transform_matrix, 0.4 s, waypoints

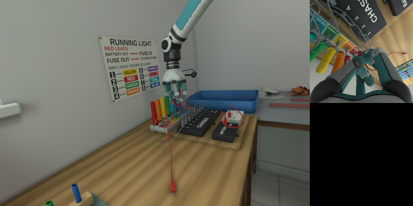R 630 -85 147, -5 13 -99, 14 98 12, 23, tips 0 31 91, 11 -1 143, 10 -6 122, 7 -15 110, -11 -1 143. Base. Camera 308 489 319, 59 -77 -24, -80 -58 -13
matrix: -0.989 0.137 -0.047 0.630 0.130 0.983 0.128 -0.085 0.064 0.121 -0.991 0.147; gripper: 0.023; thumb: 0.000 0.031 0.091; index: 0.011 -0.001 0.143; middle: 0.010 -0.006 0.122; ring: 0.007 -0.015 0.110; little: -0.011 -0.001 0.143
base: 0.000 0.000 0.000

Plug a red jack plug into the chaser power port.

matrix: -0.887 0.445 0.125 0.585 0.460 0.827 0.321 -0.183 0.040 0.342 -0.939 0.133; gripper: 0.024; thumb: 0.000 0.028 0.100; index: -0.002 -0.001 0.135; middle: 0.006 -0.009 0.116; ring: 0.013 -0.018 0.099; little: 0.002 -0.001 0.135
